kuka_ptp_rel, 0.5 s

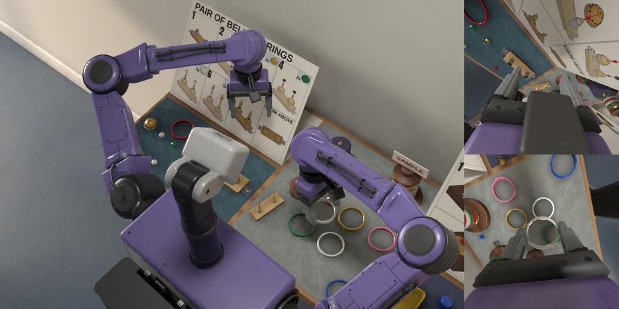R joints 124 20 74 111 -24 -112 36, 367 -52 119, -4 -26 -96, -99 13 1, 66. L joints 133 59 63 107 -22 -115 126, 448 250 169, -8 -8 -99, 68 -73 1, 80. Torso joints 668. Base. Camera -253 -454 1445, 37 42 -83, 68 -73 -7

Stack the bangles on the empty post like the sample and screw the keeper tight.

R: PTP_REL {A1 -5.30, A2 -16.93, A3 -0.69, A4 -35.95, A5 4.12, A6 -11.05, A7 -10.63}
R: GRIP(61.8)
L: PTP_REL {A1 2.35, A2 23.36, A3 -3.37, A4 9.58, A5 -8.95, A6 -10.34, A7 -3.40}
SET_torso({t1 0.8})
